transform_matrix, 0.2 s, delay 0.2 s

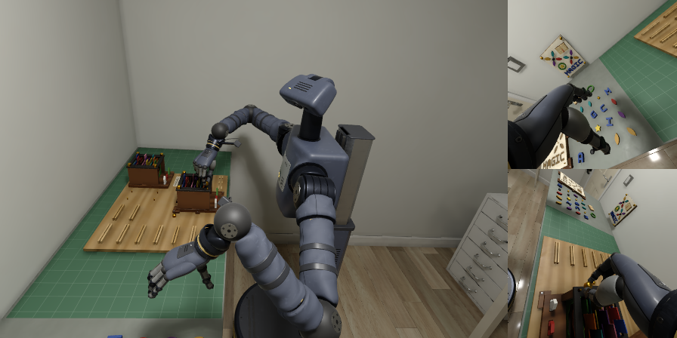R 417 -127 174, 5 6 -100, 50 86 8, 3, tips 16 33 124, 16 57 126, 7 45 63, -10 42 56, -22 41 51. L 406 455 246, 0 0 -100, -100 0 0, 96, tips 15 12 123, 21 -106 124, 4 -106 125, -13 -107 122, -28 -104 102. Base. Camera 306 902 784, -7 -88 -46, -100 4 7
right matrix: -0.867 0.496 0.049 0.417 0.498 0.865 0.064 -0.127 -0.011 0.080 -0.997 0.174; gripper: 0.003; thumb: 0.016 0.033 0.124; index: 0.016 0.057 0.126; middle: 0.007 0.045 0.063; ring: -0.010 0.042 0.056; little: -0.022 0.041 0.051
left matrix: 0.000 -1.000 0.001 0.406 -1.000 0.000 -0.001 0.455 0.001 -0.001 -1.000 0.246; gripper: 0.096; thumb: 0.015 0.012 0.123; index: 0.021 -0.106 0.124; middle: 0.004 -0.106 0.125; ring: -0.013 -0.107 0.122; little: -0.028 -0.104 0.102
base: 0.000 0.000 0.000

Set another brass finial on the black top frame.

right matrix: -0.868 0.495 0.043 0.412 0.497 0.866 0.062 -0.130 -0.007 0.075 -0.997 0.164; gripper: 0.000; thumb: 0.018 0.048 0.119; index: 0.019 0.043 0.120; little: -0.021 0.041 0.052
left matrix: 0.000 -1.000 0.000 0.407 -1.000 0.000 0.000 0.455 0.000 0.000 -1.000 0.246
